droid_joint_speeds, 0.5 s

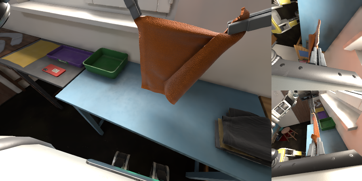R joints 103 69 -81 112 -39 57 -42, 405 -128 1143, 14 88 -46, 99 -15 0, 5. L joints 103 38 -70 86 122 -96 -41, 442 101 1145, -8 -51 -86, 99 -16 0, 2. Torso joints 366. Base. Head 14 52. Camera 113 18 1232, 60 15 -78, 25 -97 0

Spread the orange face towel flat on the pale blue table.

[0.26, -0.01, 0.01, 0.28, -0.22, 0.21, 0.50, 1.00, 0.05, 0.19, 0.03, 0.43, 0.09, 0.04, 0.25, 0.97, 0.001, 0.000, 0.000, 0.000, 0.00, 0.00]
